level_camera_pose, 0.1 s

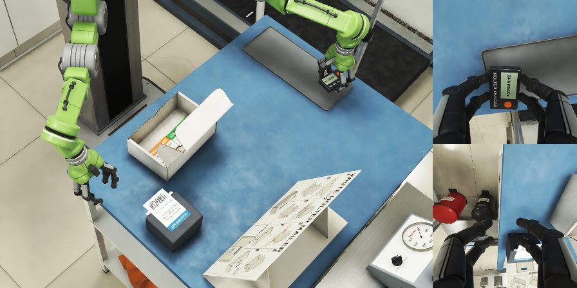R -218 1472 767, 33 94 -13, 59 -10 80, 40, tips 18 -28 146, 18 28 147, -18 28 147, -18 -28 147. L 485 1509 1223, 0 100 0, -60 0 80, 49, tips 19 32 147, 18 -33 146, -18 -34 146, -18 32 147. Base. Camera 1581, 6 84 53, 100 -7 0
R445868442533594487559490580040t500500500i500500500m500500500r500500500 L621877556500600500440500580049t500500500i500500500m500500500r500500500 B500500500

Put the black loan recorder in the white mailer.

L613874555501600499438501579034t500485496i500522495m500522495r500480495
